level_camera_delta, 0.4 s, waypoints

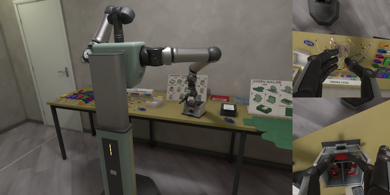R 355 556 1388, 5 100 9, -79 -2 61, 31, tips 0 -25 145, 23 96 135, 0 23 146, -23 94 137. L -355 324 1615, -1 100 1, -93 -1 36, 15, tips 0 17 144, 23 -15 146, 0 -16 146, -23 -15 146. Base. Camera 659, -1 32 95, 100 4 0

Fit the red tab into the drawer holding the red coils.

R500507500500500500485t500504499i500500500m500494499r500504497 L500500500500500500501t500500500i500500500m500500500r500499500 B500500500
